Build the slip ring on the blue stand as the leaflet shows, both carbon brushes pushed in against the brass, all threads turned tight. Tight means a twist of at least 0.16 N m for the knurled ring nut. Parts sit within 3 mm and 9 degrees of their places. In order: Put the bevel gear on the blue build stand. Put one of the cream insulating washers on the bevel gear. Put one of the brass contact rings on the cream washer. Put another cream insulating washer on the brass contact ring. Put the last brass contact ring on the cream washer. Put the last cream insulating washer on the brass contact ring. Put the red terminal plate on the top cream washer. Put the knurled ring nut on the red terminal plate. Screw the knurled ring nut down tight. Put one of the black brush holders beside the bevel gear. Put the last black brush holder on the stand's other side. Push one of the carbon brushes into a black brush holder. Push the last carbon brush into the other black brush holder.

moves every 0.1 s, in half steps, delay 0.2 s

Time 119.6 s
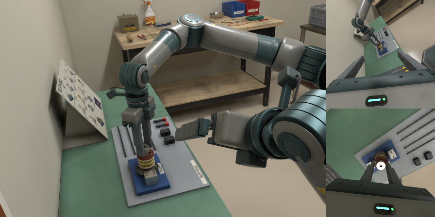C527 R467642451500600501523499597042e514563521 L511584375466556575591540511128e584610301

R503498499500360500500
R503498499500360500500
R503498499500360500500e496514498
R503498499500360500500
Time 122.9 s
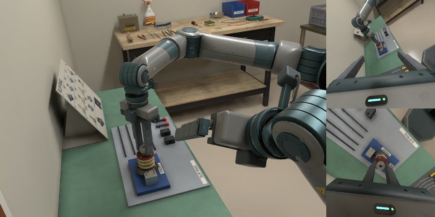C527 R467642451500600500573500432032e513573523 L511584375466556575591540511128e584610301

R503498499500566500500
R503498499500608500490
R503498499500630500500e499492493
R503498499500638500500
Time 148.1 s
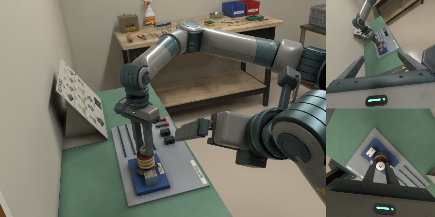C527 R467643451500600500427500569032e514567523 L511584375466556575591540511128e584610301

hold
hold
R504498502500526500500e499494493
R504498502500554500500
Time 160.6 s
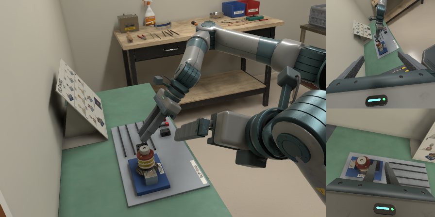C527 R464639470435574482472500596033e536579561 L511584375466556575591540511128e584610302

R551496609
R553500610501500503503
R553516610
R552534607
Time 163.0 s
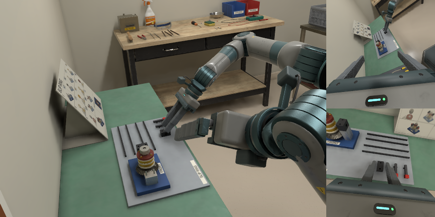C527 R482661513434573482474500596037e581599589 L511584375466557575591540511128e584610302

hold
hold
R503498499500500500490
hold
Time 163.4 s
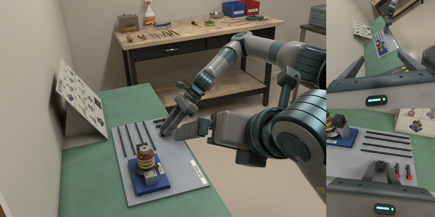C527 R481664512434573481474501596037e580599588 L511584375466557575591540511128e584610302

hold
hold
R503498499500500500489
hold
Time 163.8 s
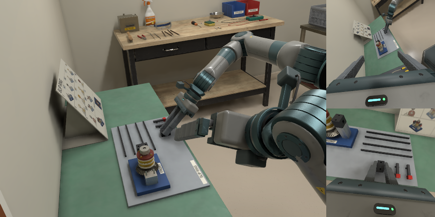C527 R481664512434573481474501596027e580599588 L511584375466557575591540511128e584610302

hold
hold
R500480487
R497460468
R491430428
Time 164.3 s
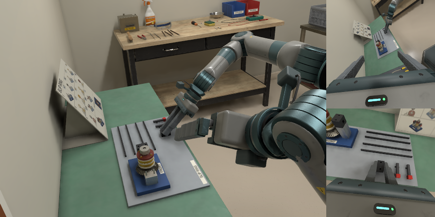C527 R481664512434573481474501596025e579599588 L511584375466557575591540511128e584610302

R486408390
R484394363
R483388349e351416417
R483388345e352402401
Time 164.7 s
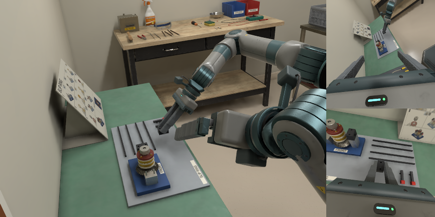C527 R479653500434573481474501596025e571595585 L511584376466557575591540511128e584610301

R481394344
R483420345
R482448342
R482474342e385432353
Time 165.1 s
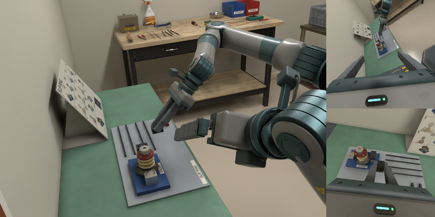C527 R475636475434573482474501596025e547581571 L511584375466557575591540511128e584610301

R483488345499498502500e399444350
R484500361
R490512383
R494536422
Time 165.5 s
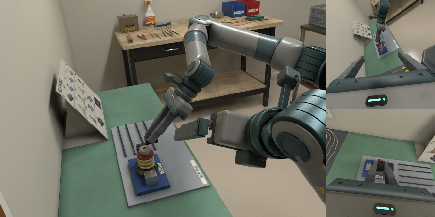C527 R471631450434573482474500596025e527568548 L511584375466557575591540511128e584610302

R497556454
R500568480e477534468
R501566494
R503548499
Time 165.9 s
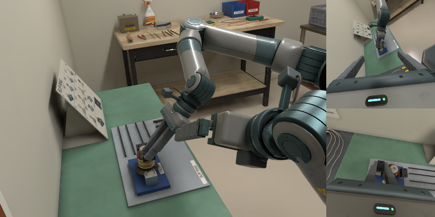C527 R469638437434573481473500596025e518568532 L511584375466556575591540511128e584610301

R503528499
R503512499
hold
hold
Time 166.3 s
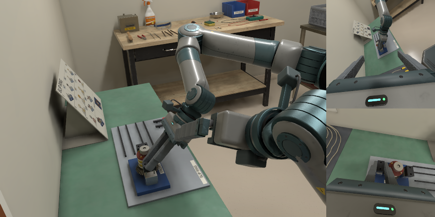C527 R469646436434572481473501596025e516572530 L511584375466557575591540511128e584610301

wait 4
R504498502
R505500504501502498500
R505504504
R504506502
R503510499
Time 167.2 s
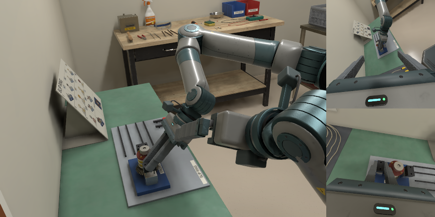C527 R469646436434573481473501596025e516573530 L511584375466556575591540511128e584610301

R503510499
R502510501
R502510501
R504510502
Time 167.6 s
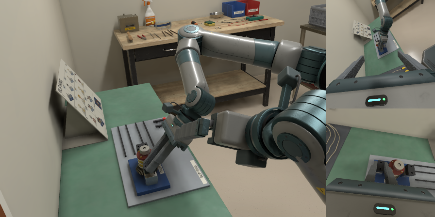C527 R469648437434573482474500597025e516574530 L511584375466556575591540511128e584610301

R503510499
R503510499
R503510499
R503508499
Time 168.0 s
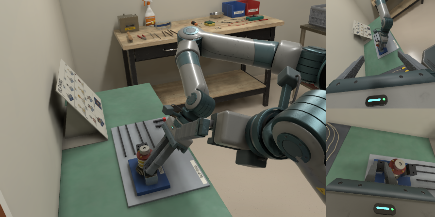C527 R469650437434573482474501596025e515575530 L511584375466556575591540511128e584610301

hold
hold
hold
R504500502500500500510
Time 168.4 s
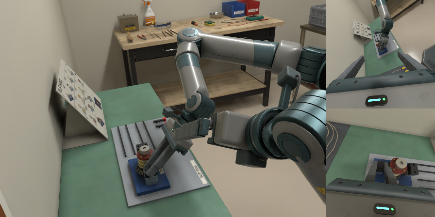C527 R469652436434573482474501597025e515576530 L511584375466556575591540511128e584610301

R504500502501500498506
hold
hold
hold
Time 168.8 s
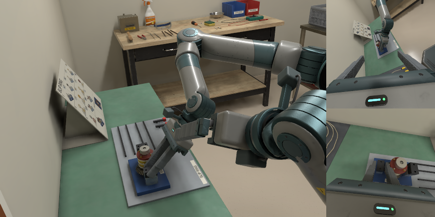C527 R470652437434573482474500597031e515576530 L511584375466556575591540511128e584610301

R503496499
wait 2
R503480499e501486498
R503460499e503474497
R503428499e509458504
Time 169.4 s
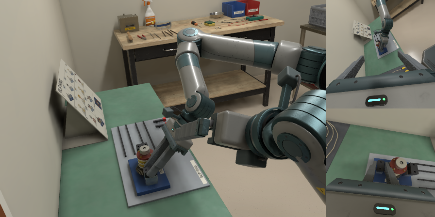C527 R469652437435574482474500597031e515576530 L511584375466556575591540511128e584610301

R504408502e514450508
R505404513e519454520
R508416530e525464536
R515444568501500503500e540488571
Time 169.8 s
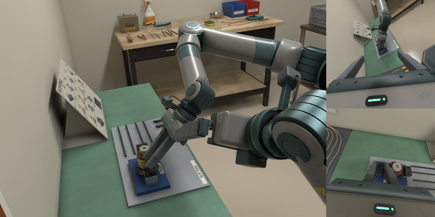C527 R470641437435573482474501596031e517570531 L511584375466556575591540511128e584610301

R522470607e559510606
R527488638e580536638
R529496652499500502500e599550649
R531498657498500504500e615562647
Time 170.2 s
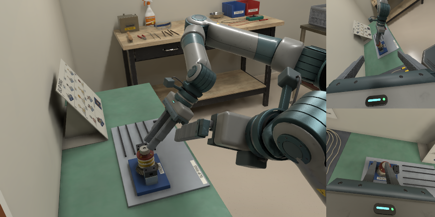C527 R472632448434573482474500596031e523567541 L511584375466556575591540511128e584610301

R531498657498500504497
R532498656
R532500656501500503500
R531504657
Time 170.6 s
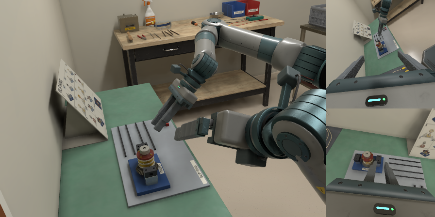C527 R477632474433571481473501596028e542576566 L511584376466556575591540511128e584610302

R532512656501500503500
R531536657e664614564
R532562656501500503500e667610548
R530586650e665600534
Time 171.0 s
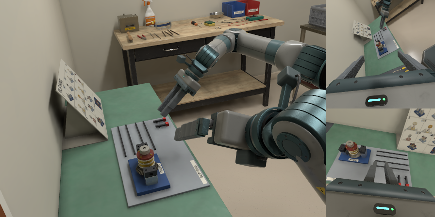C527 R482633500432571481473500596028e568593584 L511584375466556575591540511128e584610301

R528596640501500503500e651574521
R522588611e615554509
R518574576499500502500e580532504
R509550542e541516501
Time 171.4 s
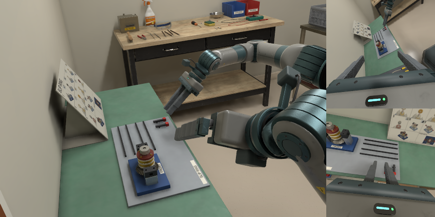C527 R486647525431570480472500596028e596610591 L511584376466556575591540511128e584610302

R507532519e518508499
hold
hold
hold
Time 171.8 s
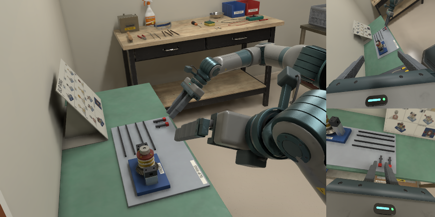C527 R488656532431569480472500596028e607614591 L511584375466556575591539511128e584610302

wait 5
R499508497
R495522496502502501500
R490538493
R487544494
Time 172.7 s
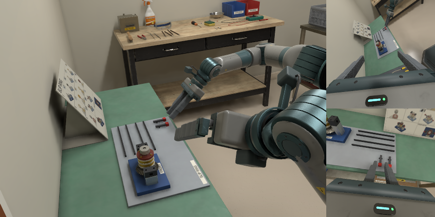C527 R488656532431569480472500596028e606614591 L511584375466557575591540511128e584610302

R489536495
R495524498
R499510497
hold
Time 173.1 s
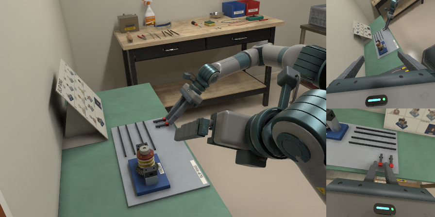C527 R486663531431569481473499596028e604614591 L511584375466557575591540511128e584610302

hold
R503496499500500500489
hold
hold
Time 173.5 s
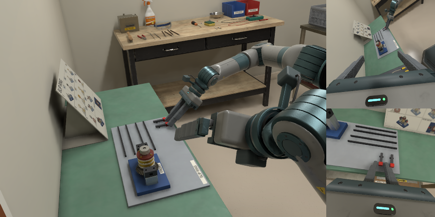C527 R485665531431569481473500596028e603614591 L511584375466557575591540511128e584610302

hold
R503498499500500500491
hold
hold
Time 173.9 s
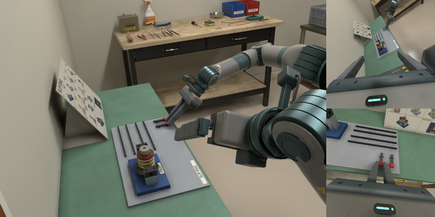C527 R485665531431569481473500596015e603614591 L511584375466557575591540511128e584610302

hold
R496478489500492500500
R487454474500480500500e473480501
R472424450500458500500e449460501
R461408427500438500500e424446498
